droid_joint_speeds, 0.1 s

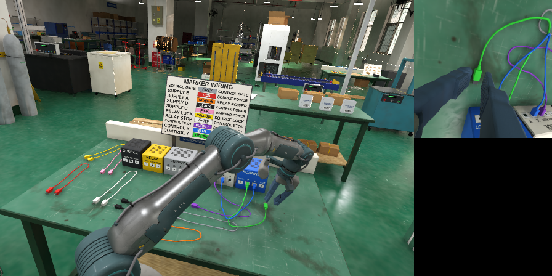R joints 55 50 61 12 80 -45, 449 -512 858, 7 27 -96, 23 93 28, 21. Torso joints 44. Base. Camera -337 -197 1481, 91 -3 -41, 0 -100 8

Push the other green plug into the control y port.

[-0.02, 0.05, 0.16, 0.02, -0.21, -0.03, 0.76, 0.000, 0.000, 0.000, 0.00]
